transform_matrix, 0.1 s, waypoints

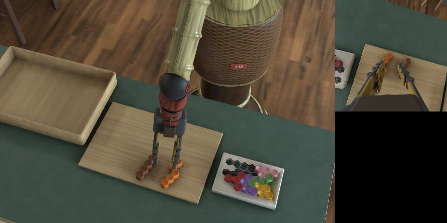R 654 -300 96, 24 -12 -96, -10 -99 10, 42. Camera 1428 -314 1350, -61 2 -80, 5 100 -1
matrix: 0.965 -0.095 0.244 0.654 -0.068 -0.991 -0.117 -0.300 0.253 0.096 -0.963 0.096; gripper: 0.042

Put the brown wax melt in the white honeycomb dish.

matrix: 0.878 -0.471 0.088 0.640 -0.469 -0.882 -0.049 -0.348 0.101 0.002 -0.995 0.075
